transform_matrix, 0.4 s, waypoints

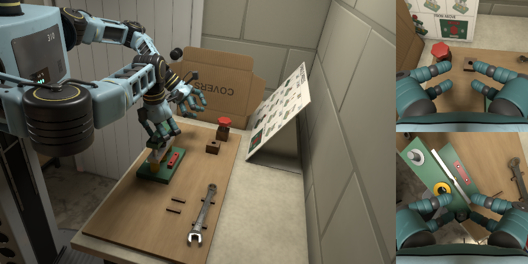R 424 7 990, 11 12 -99, 72 -69 0, 25, tips 19 -21 109, 19 20 109, -19 21 109, -19 -21 109. L 532 193 992, 76 -7 -64, -10 -100 0, 30, tips 19 23 109, 19 -23 109, -19 -24 109, -19 24 109. Base. Camera 563 -669 1443, -4 85 -52, 99 9 7
right matrix: 0.684 0.721 0.111 0.424 0.711 -0.693 0.117 0.007 0.162 -0.001 -0.987 0.990; gripper: 0.025; thumb: 0.019 -0.021 0.109; index: 0.019 0.020 0.109; middle: -0.019 0.021 0.109; ring: -0.019 -0.021 0.109
left matrix: 0.641 -0.095 0.761 0.532 -0.061 -0.995 -0.073 0.193 0.765 0.000 -0.644 0.992; gripper: 0.030; thumb: 0.019 0.023 0.109; index: 0.019 -0.023 0.109; middle: -0.019 -0.024 0.109; ring: -0.019 0.024 0.109
base: 0.000 0.000 0.000

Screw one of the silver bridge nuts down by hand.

right matrix: -0.355 0.933 -0.068 0.402 0.918 0.361 0.162 0.012 0.176 -0.005 -0.984 0.990; ring: -0.019 -0.021 0.110
left gripper: 0.029; thumb: 0.019 0.022 0.109; middle: -0.019 -0.023 0.109; ring: -0.019 0.023 0.109
